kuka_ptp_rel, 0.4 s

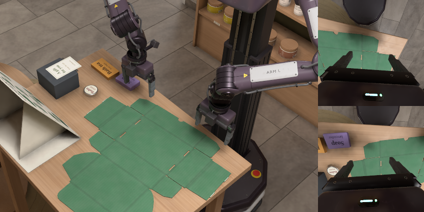R joints 57 48 -93 105 -64 -26 141, 362 -164 101, 0 7 -100, 0 100 7, 110. L joints 57 48 -93 106 -64 -26 142, 360 163 102, 0 -7 -100, -1 100 -7, 110. Torso joints 920. Base. Camera 1365 726 1385, -55 -43 -72, -64 76 3

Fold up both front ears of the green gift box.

R: PTP_REL {A1 -5.58, A2 -5.46, A3 -4.28, A4 -13.04, A5 11.49, A6 0.24, A7 -9.54}
R: GRIP(59.6)
L: PTP_REL {A1 -5.48, A2 -5.17, A3 -4.84, A4 -12.26, A5 12.31, A6 -0.35, A7 -8.68}
L: GRIP(60.3)
SET_torso({t1 1.0})
